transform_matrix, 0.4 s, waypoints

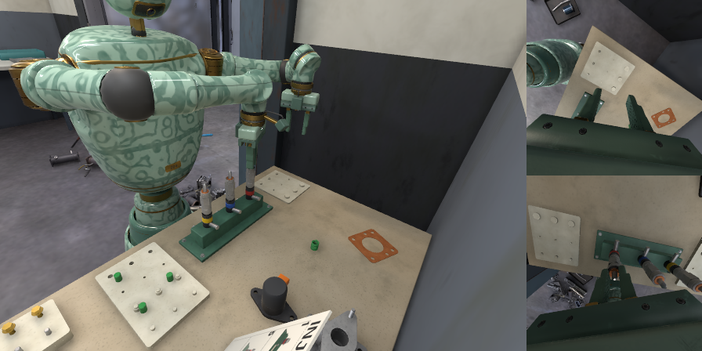R 420 92 184, 0 0 -100, 42 -91 0, 17. L 429 307 231, 0 0 -100, 95 31 0, 45. Base. Camera 843 -406 543, -52 68 -52, 77 63 6
right matrix: 0.906 0.424 -0.002 0.420 0.424 -0.906 -0.004 0.092 -0.004 0.003 -1.000 0.184; gripper: 0.017
left matrix: -0.311 0.950 0.002 0.429 0.950 0.311 -0.004 0.307 -0.005 0.001 -1.000 0.231; gripper: 0.045
base: 0.000 0.000 0.000

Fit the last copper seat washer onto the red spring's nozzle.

right matrix: 0.904 0.427 -0.001 0.420 0.427 -0.904 -0.001 0.092 -0.001 0.000 -1.000 0.178; gripper: 0.014
left matrix: -0.312 0.950 0.002 0.428 0.950 0.312 -0.004 0.307 -0.005 0.001 -1.000 0.232
